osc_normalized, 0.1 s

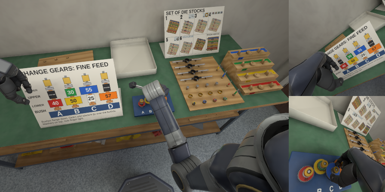R 500 -183 61, -1 0 -100, 81 -59 -1, 14, tips 16 26 124, 15 68 126, 6 43 74, -10 40 66, -21 39 60. L 422 259 348, 0 0 -100, -100 0 0, 14, tips 15 -27 124, 15 -67 126, 7 -44 74, -10 -40 66, -21 -39 59. Base. Head -14 54. Camera 103 -17 683, 56 -14 -81, -25 -97 0

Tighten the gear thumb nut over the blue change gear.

[0.000, 0.000, 0.000, 0.003, 0.002, 0.308, 0.70, 0.000, 0.000, 0.000, 0.000, 0.000, 0.000, 0.000, 0.000, 0.000, 0.000, 0.000, 0.000, 0.000, 0.000, 0.000, 0.000, 0.000, 0.000, 0.000, 0.000, 0.000, 0.72, 0.000, 0.000, 0.000, 0.000, 0.000, 0.000, 0.000, 0.000, 0.000, 0.000, 0.000, 0.000, 0.000, 0.000, 0.000, 0.000, 0.000, 0.000, 0.000, 0.000]
